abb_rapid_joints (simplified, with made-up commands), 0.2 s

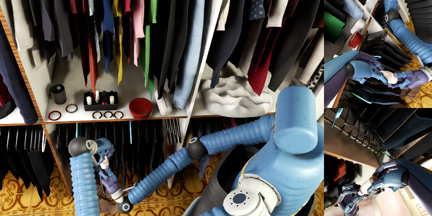R joints 47 -14 -90 57 100 94 106, 653 318 786, 32 -4 95, 94 -12 -32, 34, tips 15 18 145, 24 67 143, 6 67 143, -9 35 57. L joints 53 57 -42 107 101 -81 -54, 655 320 865, 5 -2 -100, 4 100 -2, 22, tips 15 -22 144, 24 -59 142, 7 -60 142, -9 -36 57. Torso joints 301. Camera 115 751 2058, 34 -55 -77, -79 -61 9
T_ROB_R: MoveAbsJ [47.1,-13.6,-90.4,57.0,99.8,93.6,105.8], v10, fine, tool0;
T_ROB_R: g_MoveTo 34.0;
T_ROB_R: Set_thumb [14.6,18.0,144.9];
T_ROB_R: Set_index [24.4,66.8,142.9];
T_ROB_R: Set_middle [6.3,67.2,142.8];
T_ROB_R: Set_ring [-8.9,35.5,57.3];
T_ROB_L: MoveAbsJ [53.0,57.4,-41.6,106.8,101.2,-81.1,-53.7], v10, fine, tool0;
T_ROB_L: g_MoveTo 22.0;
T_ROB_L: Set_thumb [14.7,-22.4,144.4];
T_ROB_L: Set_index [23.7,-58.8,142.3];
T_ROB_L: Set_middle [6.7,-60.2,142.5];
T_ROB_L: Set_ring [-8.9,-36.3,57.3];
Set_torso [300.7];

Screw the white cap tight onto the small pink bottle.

T_ROB_R: MoveAbsJ [47.2,-13.5,-90.4,57.1,99.7,93.6,105.7], v10, fine, tool0;
T_ROB_R: g_MoveTo 18.9;
T_ROB_R: Set_thumb [16.9,39.9,144.3];
T_ROB_R: Set_index [21.7,50.7,137.3];
T_ROB_R: Set_middle [6.0,53.2,137.1];
T_ROB_R: Set_ring [-8.8,34.6,57.8];
T_ROB_L: MoveAbsJ [55.6,54.0,-43.0,102.6,105.5,-91.7,-68.8], v100, fine, tool0;
T_ROB_L: g_MoveTo 7.0;
T_ROB_L: Set_thumb [15.3,-35.0,144.4];
T_ROB_L: Set_index [22.7,-53.7,140.8];
T_ROB_L: Set_middle [5.8,-52.4,139.2];
T_ROB_L: Set_ring [-8.8,-35.8,57.7];
